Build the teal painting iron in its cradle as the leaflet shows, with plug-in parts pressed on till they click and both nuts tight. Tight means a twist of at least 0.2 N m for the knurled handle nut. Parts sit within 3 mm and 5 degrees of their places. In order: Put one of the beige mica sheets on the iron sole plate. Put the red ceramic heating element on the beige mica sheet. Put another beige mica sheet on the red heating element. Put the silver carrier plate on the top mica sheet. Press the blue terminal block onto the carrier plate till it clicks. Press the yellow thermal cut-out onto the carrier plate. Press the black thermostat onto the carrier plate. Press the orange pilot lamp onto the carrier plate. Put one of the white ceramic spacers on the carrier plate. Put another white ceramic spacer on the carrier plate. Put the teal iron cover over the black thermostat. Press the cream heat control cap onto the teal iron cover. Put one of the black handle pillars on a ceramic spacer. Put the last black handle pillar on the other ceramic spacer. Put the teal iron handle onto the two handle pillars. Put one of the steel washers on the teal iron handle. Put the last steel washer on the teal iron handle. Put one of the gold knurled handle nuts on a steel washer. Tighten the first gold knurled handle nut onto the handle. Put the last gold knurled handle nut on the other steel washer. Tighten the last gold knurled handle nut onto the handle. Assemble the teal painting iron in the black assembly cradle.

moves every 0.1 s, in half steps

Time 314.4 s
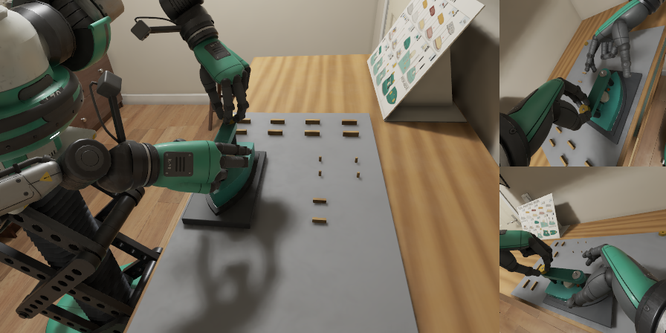C537 R476578367514557581599500483094t515490624i522604625m505594626r490540566l478539560e387539272 L481573395501600499432501573012t517467623i524442624m505437626r490457556l478458551e443509495

Rm502518500
hold
R501496498t500502501i500497501m500497500 Lt496484494i499504498m500513494
R511488487494502501500t500508501i500492501m500490500 Lt497494498i500501499m501505498
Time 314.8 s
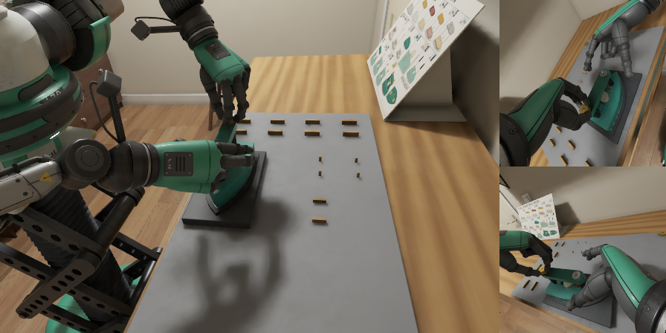C537 R476577367514557581598500483096t515489623i523604625m506603626r490540566l478539560e387539272 L481573395501600499432501573012t518467623i524442624m504437626r490457556l478458551e443509495

R526482471486504503500t500511501i500489501m500488500 Lt500501500i500499500m500499500
R545482450479506505500t500514501i500488500m500489500 Li500499500
R564490431473506507500i500489500m500488500 Lt498502500i500499500m500498500
R572500423469508508500i500489500m500488500 Lt498502500i500498500m500498500
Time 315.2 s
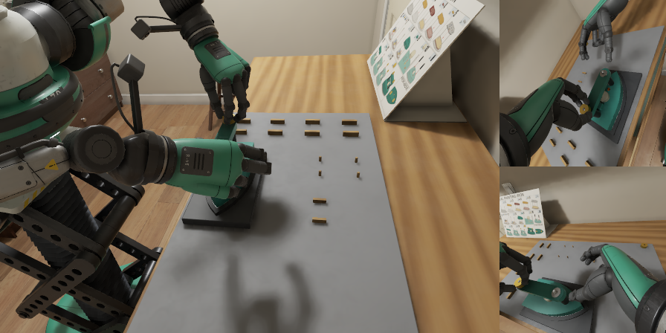C537 R487575355515570570598500479069t515504626i523589626m506587626r490540566l478539560e389535272 L481572395501600499432501573017t518469624i525440624m505435626r490457556l478458551e443509495

R573506420468508506500t500503498i500488500m500488500 Lt498506500i500494500m500495499r500501501l500501501
R575510420469510508500t500507499i500489500m500488500e538476513 Lt497511500i500488500m501492499r500501502l501502503
R575512420469510508500t500510500i500489500m500495500 L500496502i499488501r500502506l501502505
R573514420467510508500t500511500i500495500m500495500 L499478502500502500500t498505500i499493501m501497500r500501504
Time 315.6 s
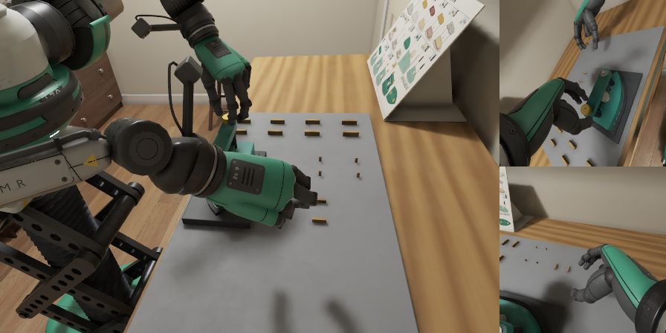C537 R503578337514585551596500473048t515512624i523575626m506575626r490540566l478539560e398530275 L481572396501600499432501573036t516479624i524428625m505427625r490459560l479461555e443509495

R573520420467510508500t500511500i500495500m500497500 L498462511t499501501r500501507
R574520422467510510500t500503499m500496499 L502464543500506500500r500501505l500500502
R574524422469510510500t501513498i500490499m500491498r500500498l501500498 L504482577500510500500
R574526424467510510500t500502500i500499500m500499500r499500500l501500500e563488540 L503512598500512502500l500500502
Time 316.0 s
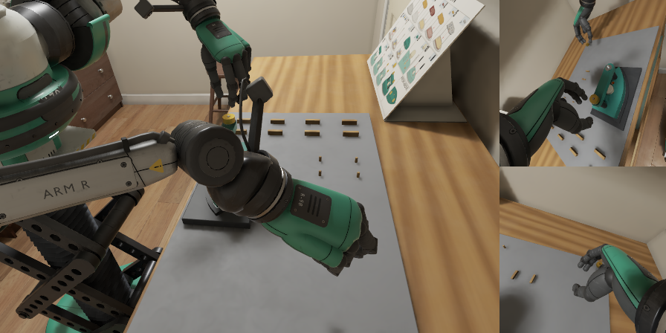C537 R518584320510595531594501466031t515523623i523568625m506569624r490540565l479539559e409529281 L481566406502600499436502577037t515479625i524427625m506427625r490460565l479461557e437512503

R574528424467510510500t501508499i500497499m500497499r500500499 L504534600500512502500r500500501l500500502e440562568
R574532424467510510500t500497501i500504500m500504501r500500501 L504552594502512501500m501500500e442560557
R571536427469510510500i500503500 L504554585502512500500l500500502
R557542439473508509500 L502556569502510500500
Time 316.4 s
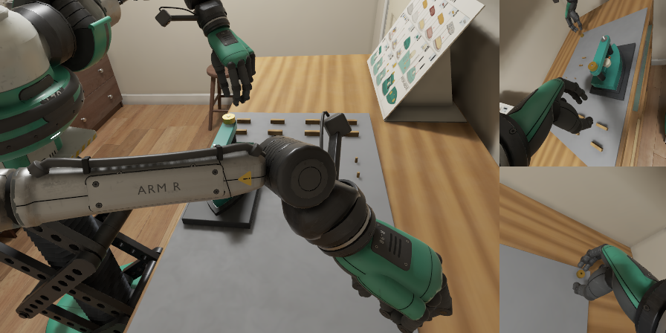C537 R532591304503600509592501461034t515522624i523571625m506571625r490540566l479539559e423529292 L482577425501600500443501582037t515479625i524427625m507427625r490460566l478461559e425525516

R544540454479506507500 L502550551500508500500
R526536473484504504500 L501540529
R512532489 L499530513500502502500
R503520495496502499500 L499516502
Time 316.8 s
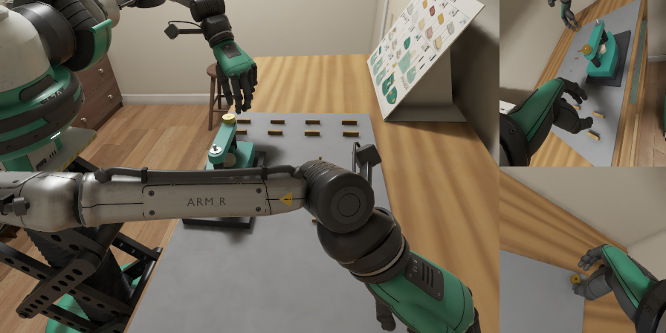C537 R537598299500600501591500459035t515522624i523572625m506572625r490540566l479539559e431533300 L482585431500600499445501584037t515479625i524427625m507427625r490460566l478461560e420531519

hold
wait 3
R500500500
hold
hold
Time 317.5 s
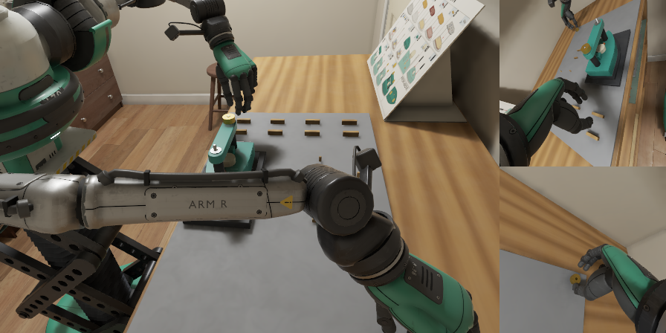C537 R537598298500600500591500458035t515522624i523572625m506572625r490540566l479539559e431534300 L482585431500600500445501584037t515479625i524427625m507427625r490460566l478461560e420531519

R498508499 L500500500
R495516497
R495520495
R495520497
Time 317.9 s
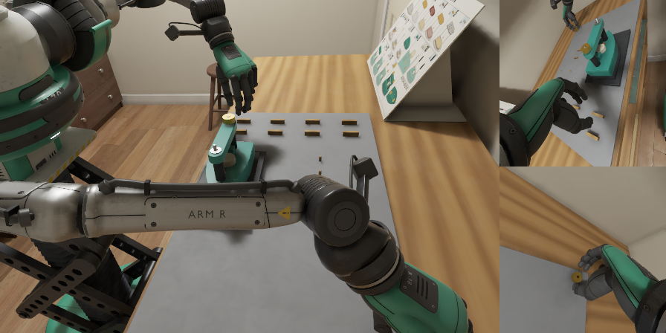C537 R536602298500600500591500458035t515522624i523572625m506572625r490540566l479539559e430535300 L482585431500600500445501584037t515479625i524427625m507427625r490460566l478461560e420531519

R498518499
R500512500
R500506500
hold
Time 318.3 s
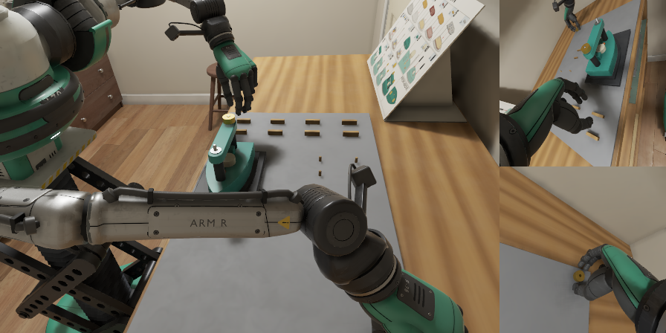C537 R536604298500600500591500458035t515522624i523572625m506572625r490540566l479539559e431536300 L482585431500600500445501584037t515479625i524427625m507427625r490460566l478461560e420531519

hold
Rt500503500i500498500m500497500
Rt500505500i500496500m500495500
Ri500496500m500495500
Rt500505500i500496500m500495500
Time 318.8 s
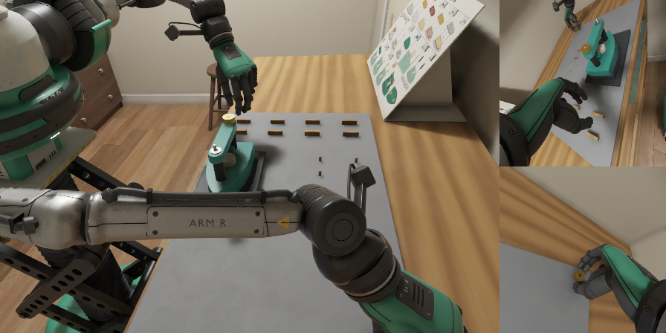C537 R536604298500600500591500458028t515525624i523569625m506568625r490540566l479539559e430536300 L482585431500600500445501584037t515479625i524427625m507427625r490460566l478461560e420531519

Rt500505500i500496500m500495500
Ri500496500m500495500
Rt500506500i500496500m500495500
Rt500505500i500496500m500495500
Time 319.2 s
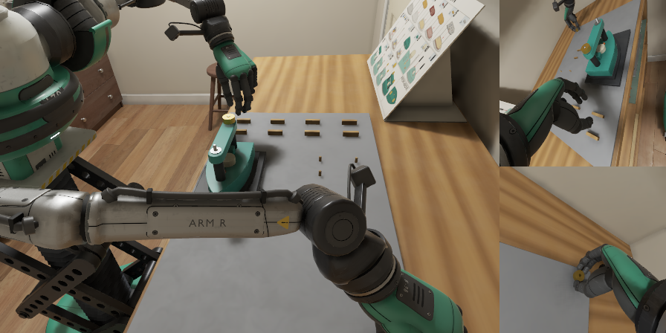C537 R536604298500600500591500458021t515527625i523564625m506562626r490540566l479539559e430536300 L482585431500600500445501584037t515479625i524427625m507427625r490460566l478461560e420531519

Rt500501500i500495500m500499500
Rt500505499i500499500m500498499
Rt500510497i500498499m500496498r500500499l500500499
Rt501516495i499496498m500494497r500500497l500500497
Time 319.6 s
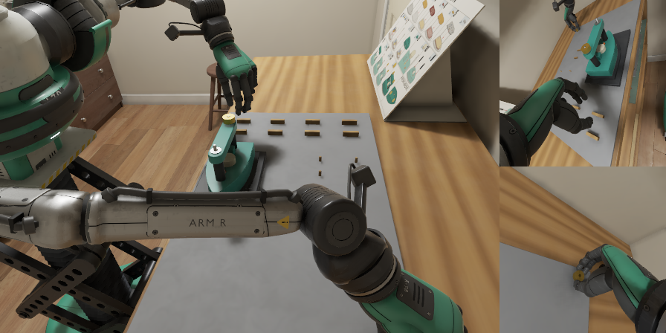C537 R536604298500600500591500458018t515529625i524563625m506561625r490540566l479539559e431536300 L482585431500600500445501584037t515479625i524427625m507427625r490460566l478461560e420531519

R500498500t501517495i499494498m500493497
R500484500i499493498r500500497
R497466505500496500500m499492497r500500497l501501498
R482450521500486500500l501501498e478466477
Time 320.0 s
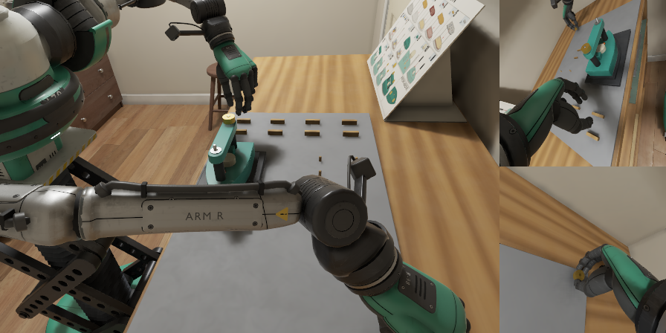C537 R535600299500600500592500460016t515530624i524563625m506561625r490540562l479540556e430535299 L482585431500600500445500584037t515479625i524427625m507427625r490460566l478461560e420531519

R465442541500474500500r500500497l501501498
R452444557500466500500m500493497r500500497l500500498
R444448567500462500500
R441454572502462500500r500501497l500500498
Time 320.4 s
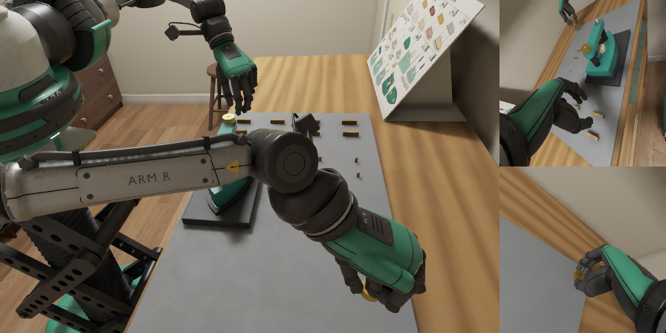C537 R526589311501600499599499483016t515530624i524563625m506560625r490540559l479540553e422528290 L482585431500600500445501584037t515479625i524427625m507427625r490460566l478461560e420531519

R439456572502462501500
R438460575500462502500e463482474
R438460575500462502500i498493498r500501499l500501499e468484479
R438462575500460502500e471486482
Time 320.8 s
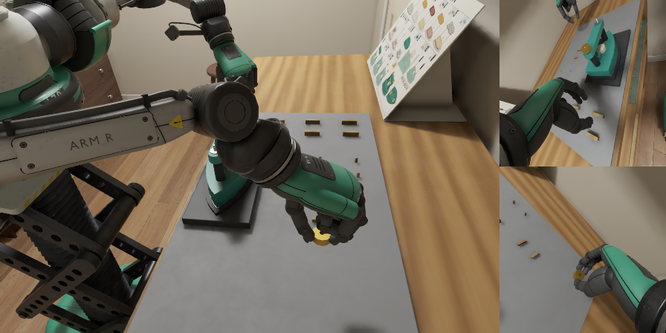C537 R513581326501600500600499510016t515530624i524563625m506560625r490541557l478541552e414525285 L482585431500600500445501584037t515479625i524427625m507427625r490460566l478461560e420531519

R438464575502460501500e476490485
R438464575502462501500r499501499l500501499e479488489
R438468577500462502500
R438466577500460502500
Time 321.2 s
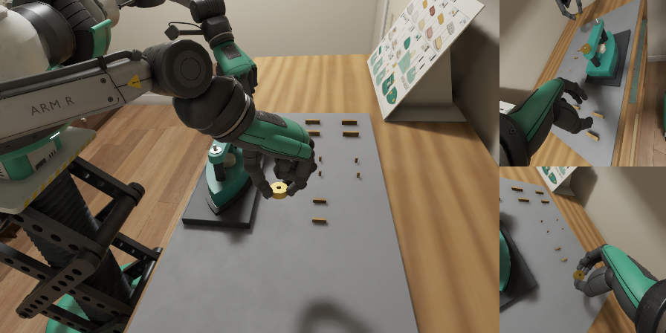C537 R500573341501600500593499537016t515530624i523563625m506560625r490542556l478542551e409522282 L482585431500600500445501584037t515479625i524427625m507427625r490460566l478461560e420531519

R436470577500460502500
R436472577502462501500
R436474577502462500500
R436478577500462500500e503488505
